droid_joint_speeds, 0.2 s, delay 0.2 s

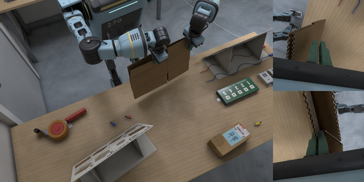R joints 118 9 -89 83 107 -96 -15, 450 14 1050, -19 0 -98, -98 0 19, 3. L joints 111 49 -83 107 97 -100 -27, 454 238 1026, -10 -1 -99, 99 7 -10, 5. Torso joints 454. Base. Camera 1063 -390 1958, -47 22 -85, 49 87 -5

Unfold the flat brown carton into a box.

[-0.06, 0.23, -0.03, -0.05, 0.34, 0.24, 0.78, 1.00, -0.03, -0.08, 0.03, -0.12, 0.25, 0.07, 0.81, 0.93, -0.003, 0.000, 0.000, 0.00]
